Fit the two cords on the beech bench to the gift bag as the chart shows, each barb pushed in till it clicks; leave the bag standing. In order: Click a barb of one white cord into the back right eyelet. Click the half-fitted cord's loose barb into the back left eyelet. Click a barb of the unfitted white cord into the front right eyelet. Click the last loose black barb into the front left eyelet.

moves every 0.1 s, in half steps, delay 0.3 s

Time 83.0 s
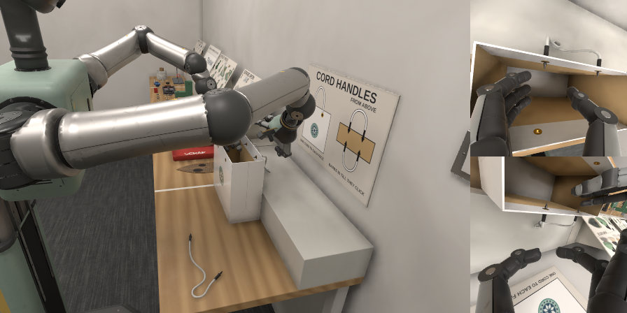C526 R537599471487578561448442563021t500480629i523603629m500518631r477602629e495540368 L504609494545587483527468409056t500538645i523465647m500464647r477464647e413527550

R460520397485482457500 L502500458497524530500
R445534410481482458500e471492413 L502504460495524531500
R435544424479484458500e471494427 L503504463494524527500
R424552435476484461500e477498446 L503506463494524527500
R415558442472484465500e486502467 L502506464492524528500
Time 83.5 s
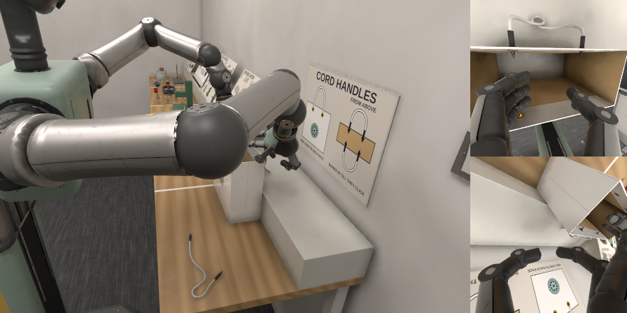C526 R533600439511584554420475555021t500480629i523603629m500518631r477602629e489536331 L503607483515595474514472405056t500538645i523465647m500464647r477464647e429519536

R414564451470482470500e498502494 L502508464489522526500
R411568460470480476500e508500519 L500510466487522525500
R411572475469478488500e519500542 L498508471486520521500
R412574487468478497500 L497506478488516514500
R411574502467478508500e534498592 L496504489492510509500
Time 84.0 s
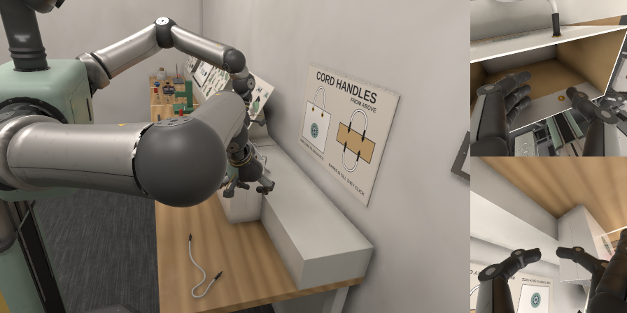C526 R515613423531587539411512544021t500480629i523603629m500518631r477602629e485536323 L504608474487594467503467406056t500538645i523465647m500464647r477464647e442519523

R410576513467476516500e533502607
R412576521469476522500e529518608
R418576525472476525500e523536602 L496498501
R427568522478478525500e514538586
R437556519482482522500e509538570
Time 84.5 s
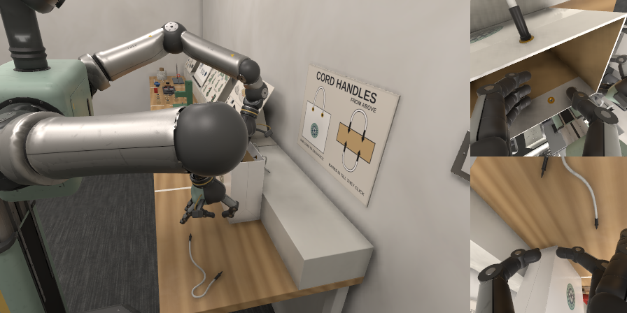C526 R491634420524595519404521518021t500480629i523603629m500518631r477602629e492536342 L503610468471588462496459409056t500538645i523465647m500464647r477464647e449522513

R454540512486488517500e505530551
R469526507493492511500
R484512503497496505500
R494502502499498502500
hold
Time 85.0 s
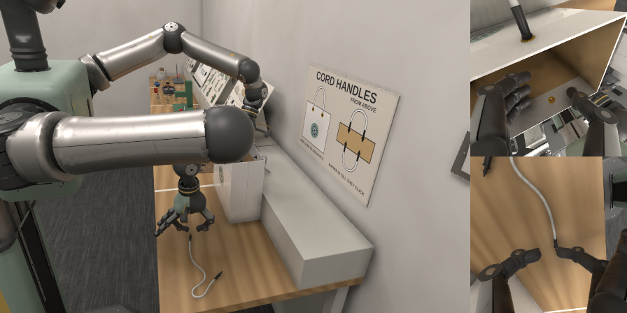C526 R473651425503600502400503498021t500480629i523603629m500518631r477602629e496545364 L503610469471588462496459409056t500538645i523465647m500464647r477464647e449522513

hold
hold
hold
hold
R501500502
hold
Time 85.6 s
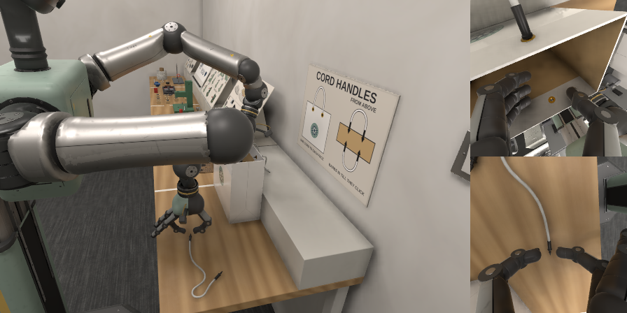C526 R471653425500600500400500496021t500480629i523603629m500518631r477602629e496546366 L503610469471588462496459409056t500538645i523465647m500464647r477464647e449522513

hold
R498502501
R498518499
R496536495
R496542495
R497538497
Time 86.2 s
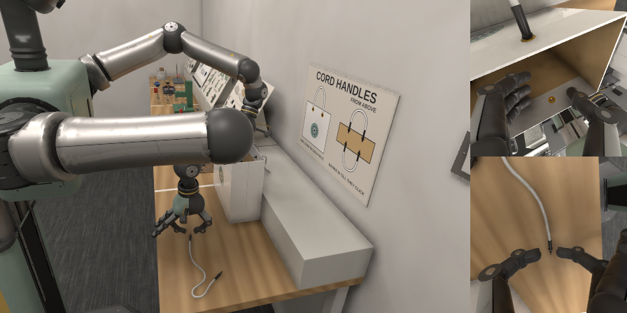C526 R471653426500600500400500496021t500480629i523603629m500518631r477602629e496547366 L503610469471588462496459409056t500538645i523465647m500464647r477464647e449522513

R498528499
R498518499
R498508499
hold
Rt500500501m500500501
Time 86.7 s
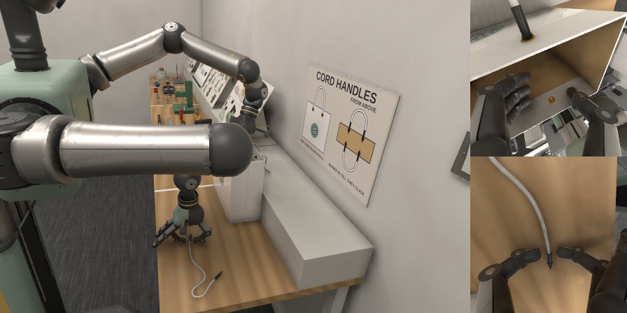C526 R471663425500600500400500496021t500480629i523603629m500518631r477602629e496554367 L503610469471588462496459409056t500538645i523465647m500464647r477464647e449522513

hold
Rt500501501m500499501
Rt500504501m500496501
hold
Rt500504501m500496501
Rt500503500m500496500
R498504499t500503500m500496500
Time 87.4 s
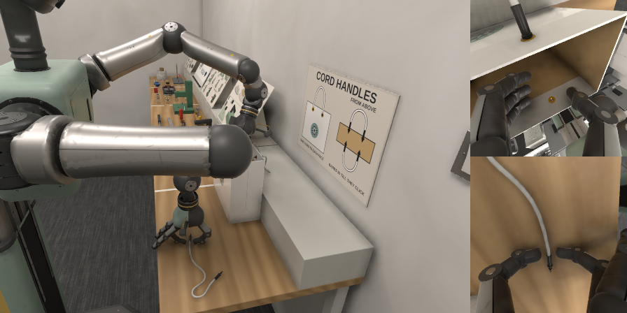C526 R471664425500600500400500496018t500481628i523603629m500517630r477602629e496554367 L503610469471588462496459409056t500538645i523465647m500464647r477464647e449522513

Rt500503500m500496500
Rt500503501m500496501
Rt500503501m500496501
Rt500503501m500496501
Rt500503501m500496501
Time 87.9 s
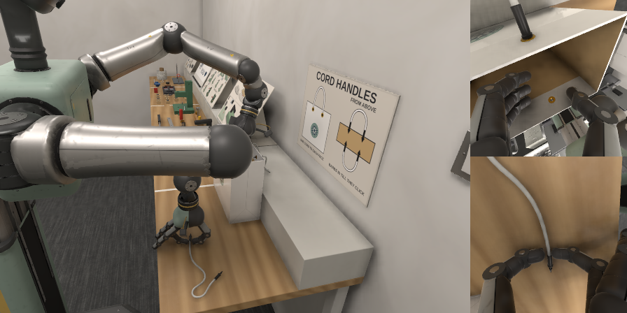C526 R471664425500600500400500496008t500486628i523603629m500511630r477602629e496554367 L503610469471588462496459409056t500538645i523465647m500464647r477464647e449522513

Rt500504501m500496501
Rm500495500
Rt500504500m500495500
Rt500501499m500498499
Rt500503498i500498502m500495497r500498502
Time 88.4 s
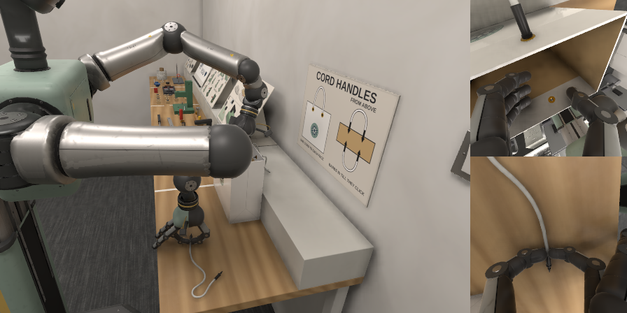C526 R471664425500600500400500496000t500489629i523603629m500507630r477602629e496554367 L503610469471588462496459409056t500538645i523465647m500464647r477464647e449522513

Ri500494505m500494496r500494505
Rt500504498m500493497r500494505
Ri500494505m500494498r500494505
Ri500494505r500494505
Ri500494505r500494505
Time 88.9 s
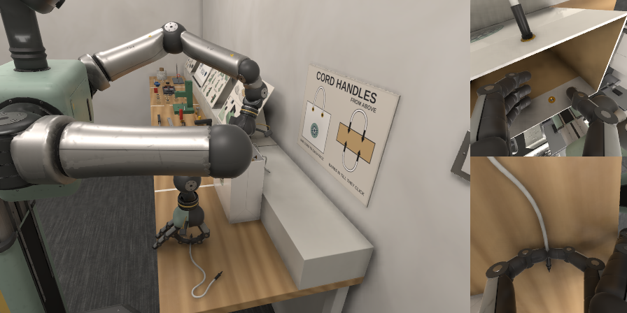C526 R471664425500600500400500496000t500490629i523601631m500506630r477601630e496554367 L503610469471588462496459409056t500538645i523465647m500464647r477464647e449522513

Ri500495504r500494505
Ri500496503
Rr500496503
hold
R499502498r500497502
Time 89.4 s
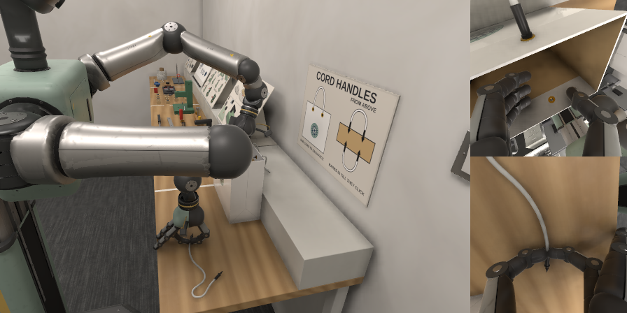C526 R470664425499600500400499496000t500489629i523599633m500506631r477599633e496554367 L503610469471588462496459409056t500538645i523465647m500464647r477464647e449522513

R499492498
R499480498i500498502
R498474501i500498501m500494496r500497502
R498472501
R498472499
